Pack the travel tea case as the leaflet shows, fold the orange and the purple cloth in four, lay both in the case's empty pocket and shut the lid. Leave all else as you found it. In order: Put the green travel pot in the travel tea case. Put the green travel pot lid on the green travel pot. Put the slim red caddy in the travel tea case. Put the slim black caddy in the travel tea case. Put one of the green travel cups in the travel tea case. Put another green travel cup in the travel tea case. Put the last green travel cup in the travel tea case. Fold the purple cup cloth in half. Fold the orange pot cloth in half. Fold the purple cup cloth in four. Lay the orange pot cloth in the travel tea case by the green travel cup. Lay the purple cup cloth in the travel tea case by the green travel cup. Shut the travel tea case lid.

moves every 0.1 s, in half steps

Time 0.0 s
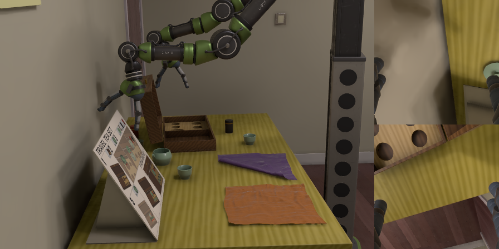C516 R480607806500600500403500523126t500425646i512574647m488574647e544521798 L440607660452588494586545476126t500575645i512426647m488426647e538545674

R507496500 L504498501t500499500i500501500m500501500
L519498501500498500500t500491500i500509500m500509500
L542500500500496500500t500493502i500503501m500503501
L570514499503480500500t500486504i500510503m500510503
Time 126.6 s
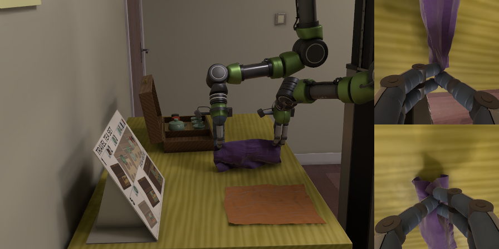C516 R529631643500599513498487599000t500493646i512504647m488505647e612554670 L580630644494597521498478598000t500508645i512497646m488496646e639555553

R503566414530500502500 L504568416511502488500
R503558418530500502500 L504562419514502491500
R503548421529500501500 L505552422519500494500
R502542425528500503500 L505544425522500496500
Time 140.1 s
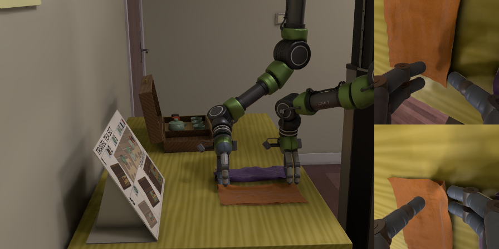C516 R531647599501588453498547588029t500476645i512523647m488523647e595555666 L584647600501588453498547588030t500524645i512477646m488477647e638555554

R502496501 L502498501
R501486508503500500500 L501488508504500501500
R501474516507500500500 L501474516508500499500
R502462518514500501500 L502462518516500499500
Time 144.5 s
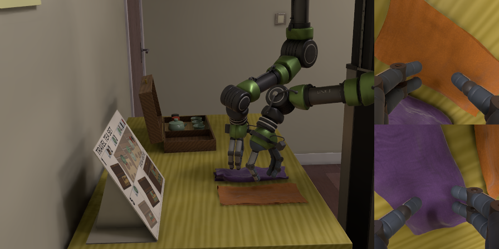C516 R543641626495599484479483404037t500472645i512526647m488527647e603555671 L560636587504600503410505457037t500528645i512473646m488474647e645554554

R527488524505368504500 L484494495495606511500
R528486520508368503500 L486496495497584510500
R528486516509370504500 L490496497500554507500
R531486512510370507500 L494498498499528504500
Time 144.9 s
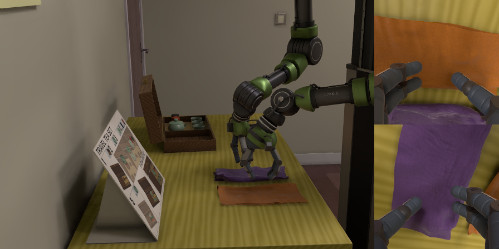C516 R547639628504599487545486412037t500472645i512526647m488527647e609554678 L558636587501600500400501498037t500528645i512473646m488474647e650553554

R531486508511370508500
R534486505510370510500
R534486500511372513500
R535486496509376514500
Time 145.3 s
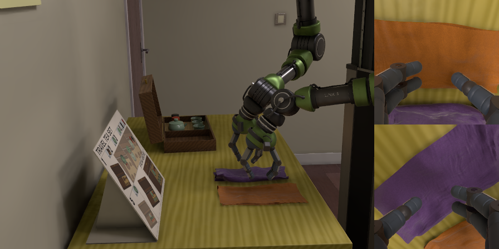C516 R552637629505600495591493459037t500472645i512526647m488527647e614552688 L558636587500600500400500501037t500528645i512473646m488474647e650553554

R532488493507394515500
R526490492505416511500
R516494495501448508500
R510498497
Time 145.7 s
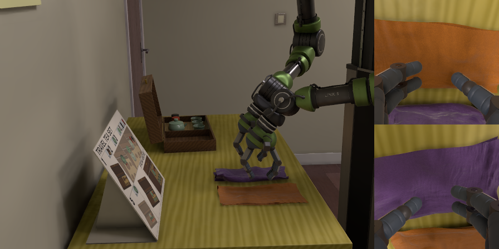C516 R556636628500600500600500501037t500472645i512526647m488527647e617549696 L558636587500600500400500501037t500528645i512473646m488474647e650553554

R506500499500488503500
R503500500500496500500
hold
hold
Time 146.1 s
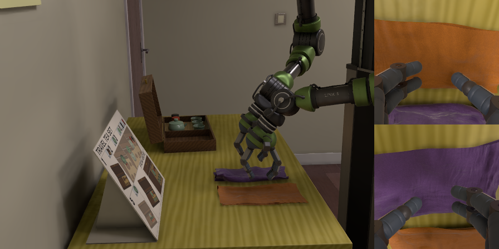C516 R556636628500600500600500504037t500472645i512526647m488527647e617549697 L558636587500600500400500501037t500528645i512473646m488474647e650553554

hold
R499522502500502500500 L502522501
R495546504 L502546501500498500500
R495566504500504500500 L502566501
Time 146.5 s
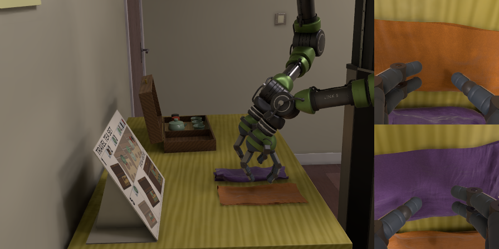C516 R556639628500600500600500503037t500472645i512526647m488527647e617549696 L558639587500600500400500501037t500528645i512473646m488474647e649553554

R495572504 L500572500
R497564500 L500564500500498500500
R500552500 L500552500
R500532500
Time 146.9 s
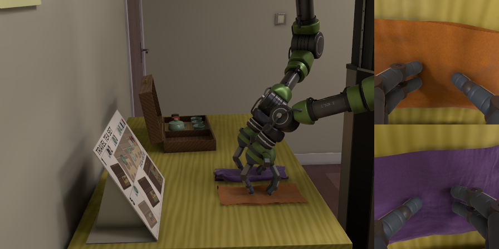C516 R555649628500600500600500502037t500472645i512526647m488527647e615551692 L558649587500600500400500500037t500528645i512473646m488474647e646554556

L502518501
hold
hold
R502506501
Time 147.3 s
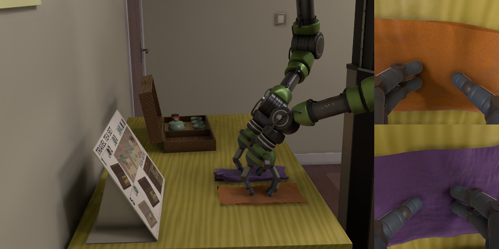C516 R555650628500600499600500502037t500472645i512526646m488526646e614551691 L558650587500600500400500500037t500528645i512474646m488474646e645554556

Li500500501
Rt500504500i500497500m500496500 Lt500496501i500503501m500503501
Ri500496500 Lt500496500i500504500m500504500
Rt500504500m500496500 Lt500495500i500505500
Rt500504500i500496500m500496500 Lt500494500i500505500m500505500
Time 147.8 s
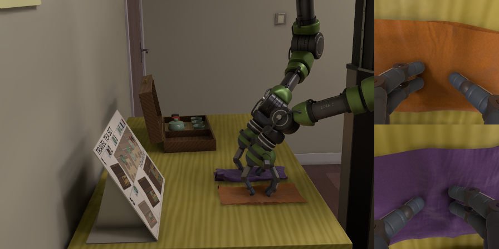C516 R555650628500600499600500502030t500475645i512523646m488523646e614551691 L557650587500600500400500500030t500524645i512477646m488477646e645554556

Rt500504500i500496500m500496500
Rt500504501 Lt500495500i500504500m500504500
Rt500504501i500497501m500496501 Lt500495500i500504500m500504500
Rt500504501i500497501m500496501 L504506498t500495500i500504500m500504500
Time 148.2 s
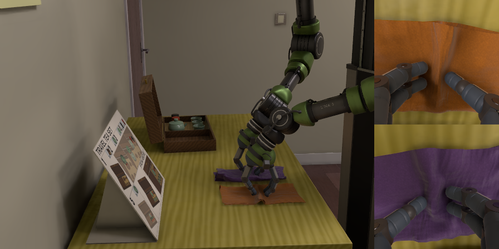C516 R555650628499600499600501502023t500479646i512520646m488519647e614551691 L557650587500600500400500500020t500518645i512481646m488481646e645554556

Rt500505500i500496500m500496500 Lt500495500i500504500m500504500
Rt500506500i500495500m500495500 Lt500496500i500504500m500504500
Rt500506500i500495500m500495500 Lt500496500i500504500m500504500
Rt500505500i500495500m500495500 Lt500496501i500504501m500504501
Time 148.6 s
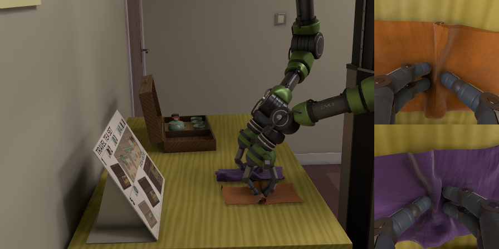C516 R555650628499600499600501502013t500485646i512515647m488514647e614551691 L558650587500600500400500500011t500513645i512485646m488485646e645554556

Rt500505500i500495500m500495500 Lt500496501i500504501
Rt500505500i500495500m500495500 Lt500496500i500504500m500504500
Rt500505500i500495500m500495500 Lt500495500i500505500m500505500
Rt500505500i500495500m500495500 Lt500494500i500505500m500505500
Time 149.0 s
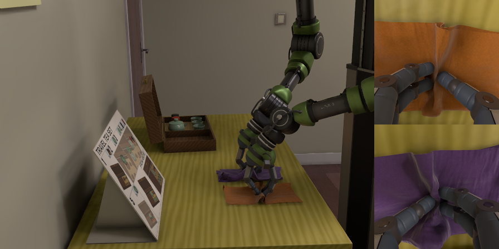C516 R555650628500600499600500502003t500490646i512511647m488510647e614551691 L557650587500600500400500500003t500509646i512489647m488489647e645554556

Rt500505500i500495500m500495500 Li500505500m500505500
Rt500501500i500495500m500495500 Lt500499500i500505500m500505500
R502508504i500495500m500494500 Li500506500m500506500
Rt500499500i500494500m500494500 Lt500500499i500507499m500506499
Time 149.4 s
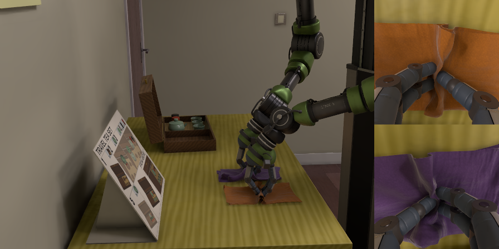C516 R555649628500600499600500502000t500490646i512507647m488506647e614551691 L558649587500600500400500500000t500509646i512492647m488492647e645554556

Ri500494499m500498499 Li500501499m500507499
Ri500493499 Lt500495498i500504498m500503498
Rt500507497i500495497m500494497 Lt500489496i500507497m500507497
Rt500512495i500492496m500489496 Lt500484493i500512495m500511495
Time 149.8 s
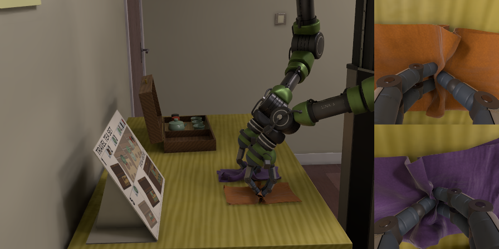C516 R555649628500600499600500502000t500490646i512504647m488506647e614551691 L558650587500600500400500500000t500508646i512493647m488494647e645554556

R500506503t500517492i500489494m500485494 L501504498t500483492i500513494m500512494
R500494503m500486494 L501492498
R500480503 L501478498
R500464503 L500462500
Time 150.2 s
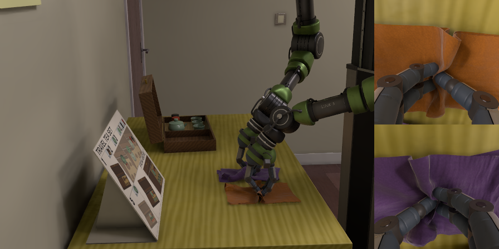C516 R555648628500600500600500502000t500491645i512504646m488505647e614551692 L558648587500600500400500500000t500506645i512494646m488494646e645554556

R502452501t500515493 L500452500
R502448501 L502450501
R502452501 L503454500
R503466500 L503466500
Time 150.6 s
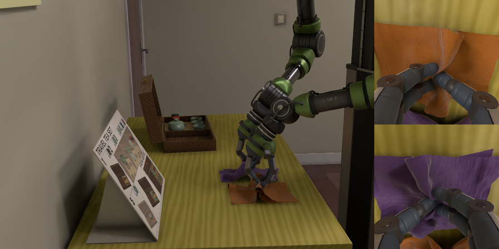C516 R555641629500600500600500502000t500492645i512504646m488505647e616550694 L558641587500600500400500500000t500506645i512494646m488494646e648553554

hold
L500492500
R500498500
hold
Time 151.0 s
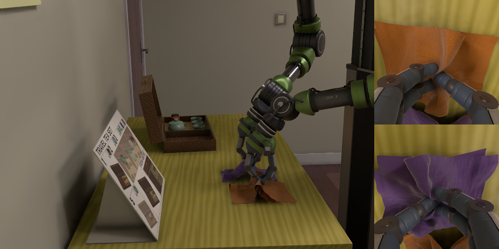C516 R555639629500600500600500502000t500492645i512504646m488505647e617549695 L558639587500600500400500500000t500506645i512494646m488494646e649553554

hold
hold
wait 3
R487476501 L483480500
R473450500 L461460499
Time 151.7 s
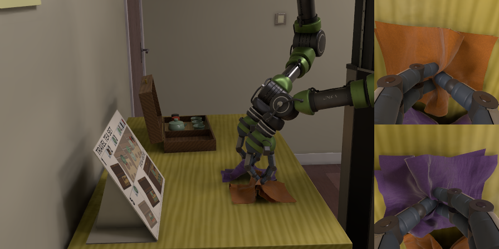C516 R554638629500600500600500502000t500492645i512504646m488505647e617549695 L557638587500600500400500500000t500506645i512494646m488494646e649553554

R457420501 L440434498
R446406503 L424420499500498500500
R433402504 L415416498
R423408504 L408418498
